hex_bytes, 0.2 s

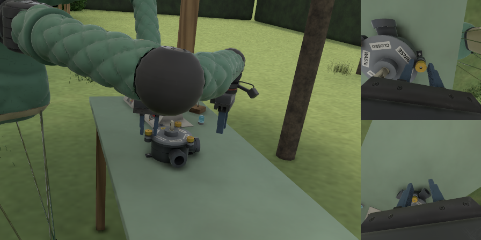R 170 413 1044, 0 100 0, -29 0 -96, 40. L -68 497 1152, 0 100 0, -100 0 1, 36. Base. Camera 596, 3 36 93, 100 -9 0

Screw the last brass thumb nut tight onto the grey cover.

800800800800800800A387FD7FC7FD7FD7FEBCBD6A800800800
